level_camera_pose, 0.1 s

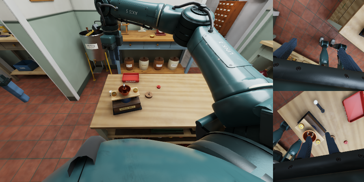R -108 226 445, 0 100 0, 26 0 97, 36. L -421 228 167, 0 100 0, 92 0 39, 110. Base. Head -23 46. Camera 528, 0 72 70, 100 0 0
R473557361500600500526500597036 L395557292500600500592500539110 B500500500 E500500

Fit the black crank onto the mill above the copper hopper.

R470569367500600501515499599036
